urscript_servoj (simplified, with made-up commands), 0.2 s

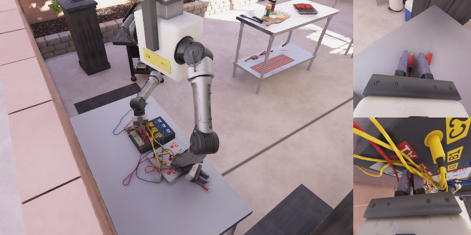R joints -32 4 -22 114 10 -61 -41, 203 -59 79, 25 39 -89, -84 55 1, 11. L joints 40 38 -125 82 53 -92 16, 166 431 22, -36 81 -46, 91 41 1, 22. Torso joints 630. Base. Camera 768 846 1163, -50 -53 -68, -71 70 -2
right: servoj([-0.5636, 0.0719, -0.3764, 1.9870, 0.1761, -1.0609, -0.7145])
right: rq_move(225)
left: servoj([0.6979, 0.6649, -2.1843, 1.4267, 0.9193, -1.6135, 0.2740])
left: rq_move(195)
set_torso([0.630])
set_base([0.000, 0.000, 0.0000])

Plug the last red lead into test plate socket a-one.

right: servoj([-0.5647, 0.0788, -0.3719, 1.9590, 0.1755, -1.0397, -0.7177])
right: rq_move(254)
left: servoj([0.6959, 0.6638, -2.1847, 1.4337, 0.9202, -1.6172, 0.2791])
set_torso([0.629])
set_base([0.000, 0.000, -0.0004])
